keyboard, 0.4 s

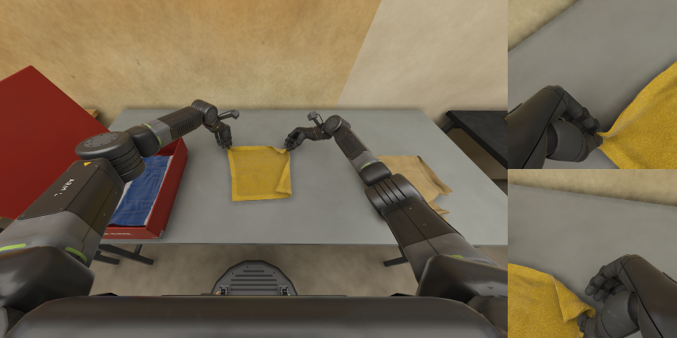R 160 559 553, -60 77 -21, -13 17 98, 26, tips 15 26 124, 21 67 125, 4 67 125, -13 68 121, -28 70 109. L -115 558 551, 16 95 -28, -10 -27 -96, 0, tips 15 -43 124, 21 -51 126, 4 -49 126, -13 -47 122, -28 -49 109. Base. Head 0 52. Camera 600, 0 80 60, 100 0 0

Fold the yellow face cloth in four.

R> r1
